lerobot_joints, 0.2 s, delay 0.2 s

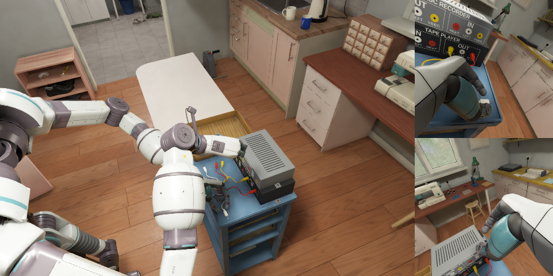R joints 70 38 -56 120 24 -93 119, 726 -73 403, 48 47 -74, 70 -71 0, 12, tips 21 35 153, 23 81 155, 9 54 93. L joints 59 36 -87 95 -1 -21 131, 660 -83 38, 4 -82 -57, -100 -7 3, 9, tips 21 -37 153, 24 -79 155, 9 -54 92. Torso joints 555. Base. Camera 455 -670 1113, 20 68 -71, 93 -35 -7
{"right_j1.pos": 69.8, "right_j2.pos": 38.1, "right_j3.pos": -55.7, "right_j4.pos": 120.1, "right_j5.pos": 24.3, "right_j6.pos": -92.9, "right_j7.pos": 118.8, "right_grip.pos": 10, "right_thumb_x.pos": 21.0, "right_thumb_y.pos": 34.9, "right_thumb_z.pos": 152.9, "right_index_x.pos": 23.0, "right_index_y.pos": 80.8, "right_index_z.pos": 154.5, "right_middle_x.pos": 8.7, "right_middle_y.pos": 54.2, "right_middle_z.pos": 92.9, "left_j1.pos": 59.2, "left_j2.pos": 35.9, "left_j3.pos": -87.1, "left_j4.pos": 95.1, "left_j5.pos": -0.7, "left_j6.pos": -21.3, "left_j7.pos": 131.4, "left_grip.pos": 8, "left_thumb_x.pos": 21.1, "left_thumb_y.pos": -37.3, "left_thumb_z.pos": 152.9, "left_index_x.pos": 23.6, "left_index_y.pos": -79.2, "left_index_z.pos": 154.9, "left_middle_x.pos": 9.0, "left_middle_y.pos": -54.2, "left_middle_z.pos": 92.5, "t1.pos": 554.8, "forward.pos": 0.0, "left.pos": 0.0, "turn_left.pos": 0.0}

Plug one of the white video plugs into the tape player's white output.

{"right_j1.pos": 69.8, "right_j2.pos": 38.1, "right_j3.pos": -55.7, "right_j4.pos": 120.1, "right_j5.pos": 24.3, "right_j6.pos": -92.9, "right_j7.pos": 118.8, "right_grip.pos": 10, "right_thumb_x.pos": 21.1, "right_thumb_y.pos": 34.7, "right_thumb_z.pos": 152.9, "right_index_x.pos": 22.5, "right_index_y.pos": 80.8, "right_index_z.pos": 154.4, "right_middle_x.pos": 8.0, "right_middle_y.pos": 54.1, "right_middle_z.pos": 92.2, "left_j1.pos": 59.0, "left_j2.pos": 35.6, "left_j3.pos": -86.9, "left_j4.pos": 94.7, "left_j5.pos": -0.8, "left_j6.pos": -21.2, "left_j7.pos": 131.3, "left_grip.pos": 8, "left_thumb_x.pos": 21.7, "left_thumb_y.pos": -36.6, "left_thumb_z.pos": 152.9, "left_index_x.pos": 23.8, "left_index_y.pos": -79.4, "left_index_z.pos": 154.6, "left_middle_x.pos": 9.0, "left_middle_y.pos": -54.2, "left_middle_z.pos": 92.6, "t1.pos": 554.7, "forward.pos": 0.0, "left.pos": -0.1, "turn_left.pos": 0.0}
